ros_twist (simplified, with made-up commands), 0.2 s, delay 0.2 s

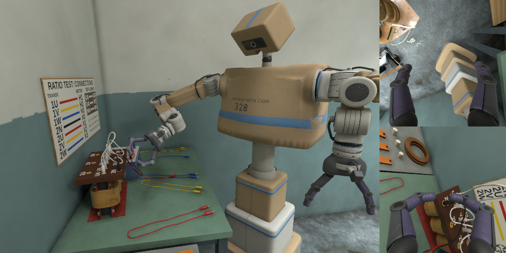R 520 -264 237, 89 -7 -45, 32 -61 72, 25, tips 0 -21 130, 0 21 130. L 251 331 182, 0 0 -100, 47 -88 0, 126, tips 0 75 146, 0 -74 147. Base. Camera 880 400 531, -69 -69 -23, -70 71 -3

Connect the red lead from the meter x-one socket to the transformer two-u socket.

right_twist: {linear: {x: -0.025, y: 0.014, z: -0.027}, angular: {x: -0.65, y: 0.09, z: 0.74}}
right_gripper: {position: 0.025}
right_thumb: {thumb_x: 0.000, thumb_y: 0.000, thumb_z: 0.000}
right_index: {index_x: 0.000, index_y: 0.000, index_z: 0.000}
left_twist: {linear: {x: 0.000, y: 0.000, z: 0.000}, angular: {x: 0.00, y: 0.00, z: 0.00}}
left_gripper: {position: 0.126}
left_thumb: {thumb_x: 0.000, thumb_y: 0.000, thumb_z: 0.000}
left_index: {index_x: 0.000, index_y: 0.000, index_z: 0.000}
cmd_vel: {linear: {x: 0.000, y: 0.000}, angular: {z: 0.00}}
